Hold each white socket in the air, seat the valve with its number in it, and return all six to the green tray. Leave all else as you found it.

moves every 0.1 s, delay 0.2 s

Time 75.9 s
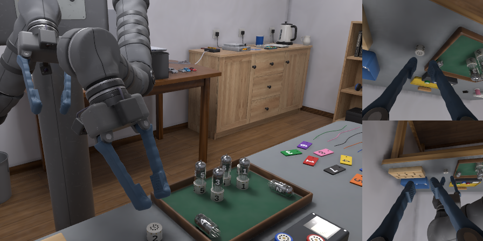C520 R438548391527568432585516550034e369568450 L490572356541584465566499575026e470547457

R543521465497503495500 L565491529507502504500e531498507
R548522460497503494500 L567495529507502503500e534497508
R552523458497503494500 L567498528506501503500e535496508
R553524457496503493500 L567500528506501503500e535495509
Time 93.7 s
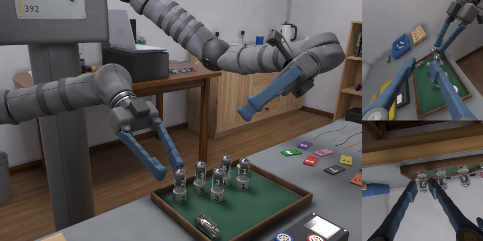C520 R495574383555551434577500564025e377554421 L532549396425536444476564573033e528535495

R517487445506504510500e536469478 L501535509521490513500
R523497435506504509500e538462474 L501535508521490513500
R523506436506503508500 L501533508520490513500
R522512440505503508500 L501532507520490513500
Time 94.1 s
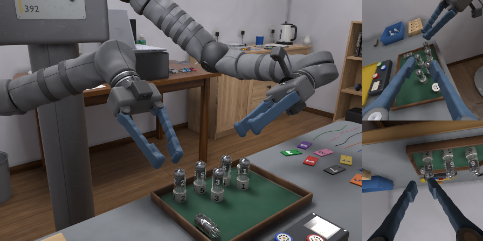C520 R496567374547559434579504561025e382550419 L533561399426538444459541582033e527537499

R518517450505502507500 L501530506520490513500
R515521460504502507500 L500528505519491512500
R510523472504502506500 L500524503516492510500
R506522483 L500519502512494507500
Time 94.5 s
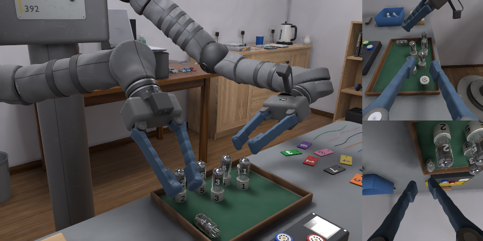C520 R503570355540566437581508559025e394538412 L533571401427539445446516583033e527538500

R503517492 L500512501
R500510497501500501500 L500506500
hold
hold
